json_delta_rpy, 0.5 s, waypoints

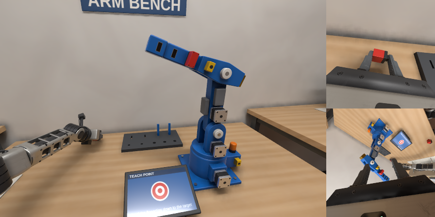R 424 -193 499, 40 51 -76, -91 17 -37, 62. L 642 601 37, 76 29 -58, 36 -93 0, 41. Base. Head 20 20. Camera 128 32 444, 88 32 -34, 34 -94 0

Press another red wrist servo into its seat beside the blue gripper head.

{"right": {"position": {"x": 14.5, "y": 47.9, "z": -25.8}, "rotation": {"roll": 1.1, "pitch": -10.4, "yaw": -1.8}}, "left": {"position": {"x": -2.0, "y": -21.5, "z": 24.6}, "rotation": {"roll": 10.2, "pitch": 0.9, "yaw": -4.8}, "grip": 0.27}, "base": {"forward": 0.3, "left": 0.1, "turn_left": 0.0}, "head": {"pan": -0.2, "tilt": 0.0}}
